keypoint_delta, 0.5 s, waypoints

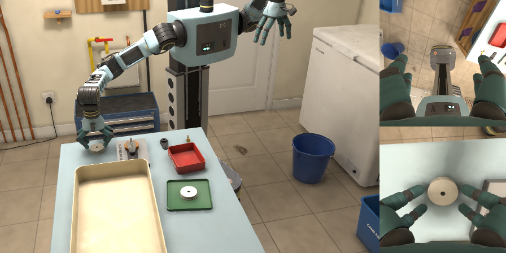R -371 834 1244, 0 100 0, 98 0 20, 53, tips 19 -35 117, 19 35 118, -19 35 118, -19 -35 118. L 311 438 1376, 0 100 0, -84 0 -54, 112, tips 19 66 131, 19 -66 131, -19 -66 131, -19 66 131. Base. Camera 859, 0 52 86, 100 0 0

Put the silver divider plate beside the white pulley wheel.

R572437479517499503484499497t500508494i500490493m500490493r500510493 L500500500500500500500500501 B500500500
